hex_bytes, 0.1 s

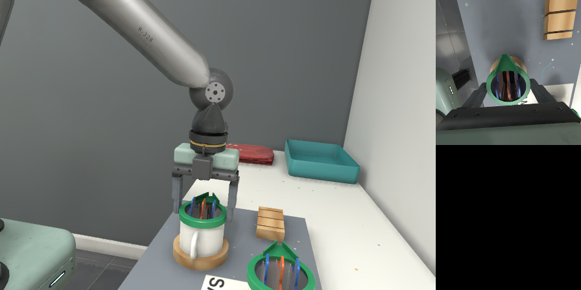R -8 257 499, 0 100 0, 98 0 -18, 90. Camera 1200, 2 25 97, 100 -8 0

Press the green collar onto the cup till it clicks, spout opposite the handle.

800800806800800800453
